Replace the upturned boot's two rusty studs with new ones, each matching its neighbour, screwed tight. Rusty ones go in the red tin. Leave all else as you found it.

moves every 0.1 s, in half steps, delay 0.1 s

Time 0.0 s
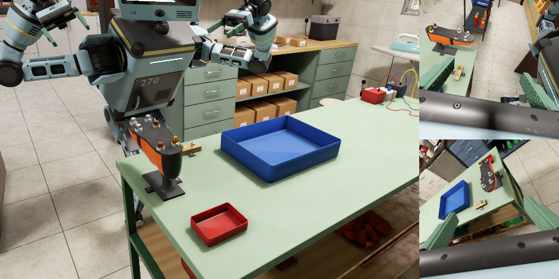C526 R386542521563551441423540451110e314581542 L509541554426544449443501582110e563580623

hold
B502498499
B506494497
B512489494
B518483491
B524477488
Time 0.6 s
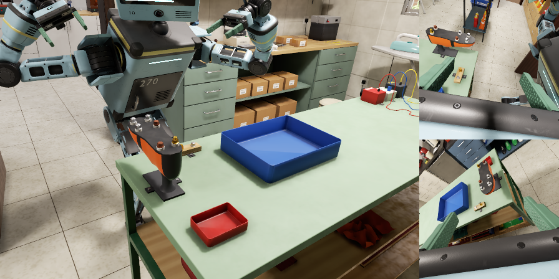C526 R384542516562550440422540452110e313581537 L508541547426544450444501583110e562580614

B529472486
B532469484
B534467482
B536465481
B537464481
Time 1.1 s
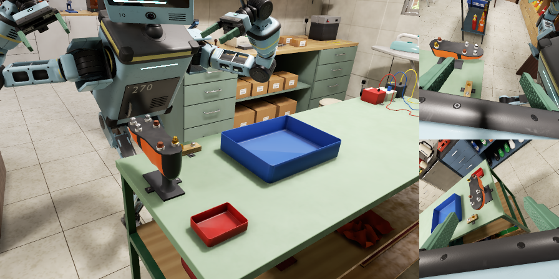C526 R374542491558550436419540458110e306581520 L500541514422544455450501587110e560580581

B537464481
B536466482
B533468483
B530471485
B526475487
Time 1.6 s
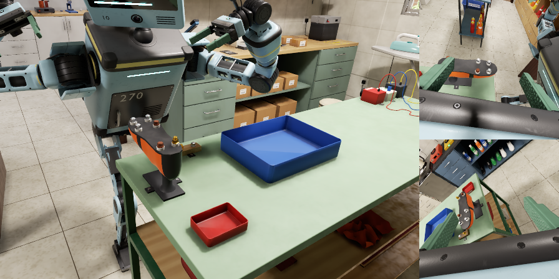C526 R364542469554551433416540463110e298581502 L491541483420544460456501590110e555580546

B521479489
B516485492
B510491495
hold
hold
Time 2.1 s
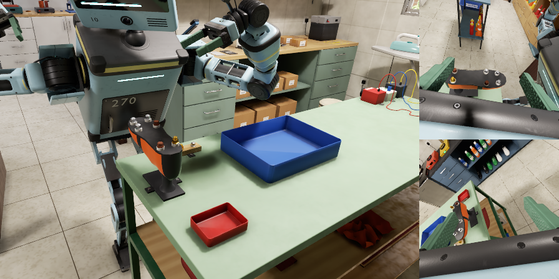C526 R361542462552551431415540465110e294581495 L488541473419544462458501591110e552580532

hold
hold
hold
E502500
E517503
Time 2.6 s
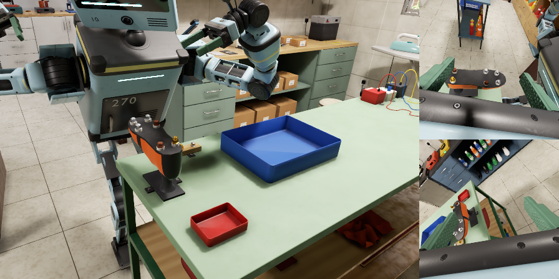C526 R361542463552550431415540465110e294581496 L488541474419544462458501591110e553580533

E545507
E580513
E611518
E629521
E634522
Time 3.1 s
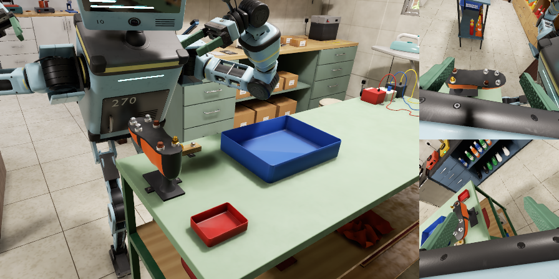C526 R361542463552550431415540465110e294581495 L488541474419544462458501591110e553580533

E624521
E599516
E564510
hold
hold
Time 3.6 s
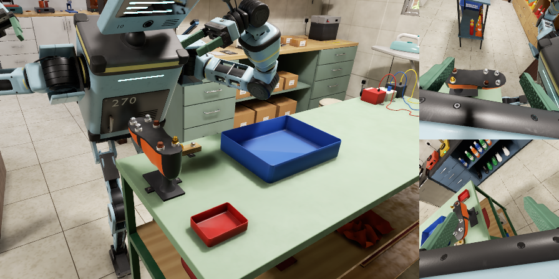C526 R361542463552550431415540465110e294581495 L488541474419544462458501591110e553580533

hold
hold
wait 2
L496502498498502494460
L490502498494506487460
L479506497492510478460
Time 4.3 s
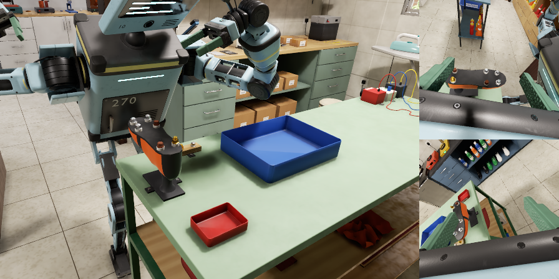C526 R361542463552550431415540465110e294581495 L487541474420547463460504591090e552578532

L472512495491512471460
L465516493490514467460
L465520493490516467469
L465524493493518467500
L467528492494518468500
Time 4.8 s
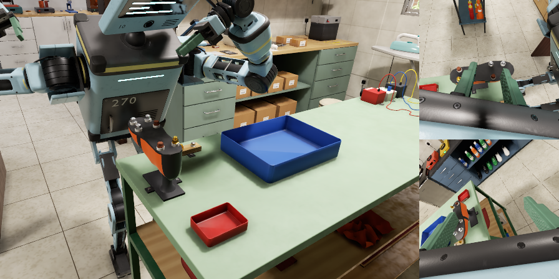C526 R361542463552551431415540465110e294581495 L479545472431564468475521595030e547570524

L468532493493518470500
L469536495494518468500
L472538495495520470500
L472540495497520471500
L475542495498520470500e483480486
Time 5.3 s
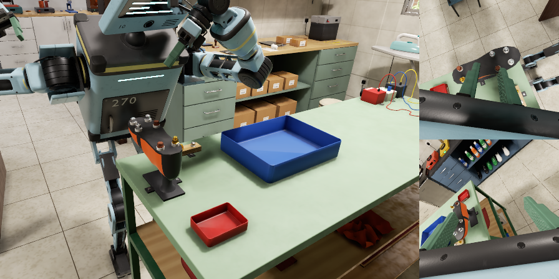C526 R361542463552551431415540465110e294581495 L471554470447581475500529596030e540565517

L479546497498522470500e485468492
L480546496499524472500e489470496
L482548497499524472500e482468491
L485550497501524473500e478478487
L487548498504524473500e480480488
